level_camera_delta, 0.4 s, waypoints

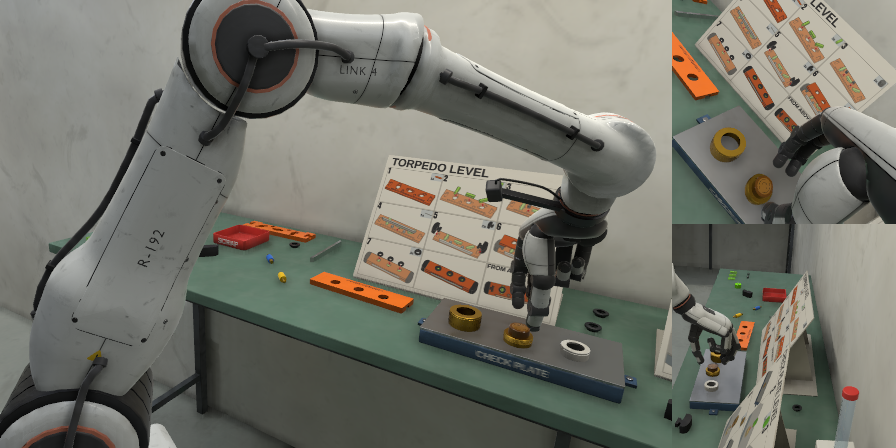R 322 312 664, 1 100 0, 23 0 97, 48, tips 22 32 177, 34 101 178, 9 101 178, -14 57 93, -31 56 83. Base. Camera 1205, 1 28 96, 100 -5 0

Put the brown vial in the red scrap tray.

R491503504500500501501t500500500i500501500m500499500r500500500l501499501 B500500500
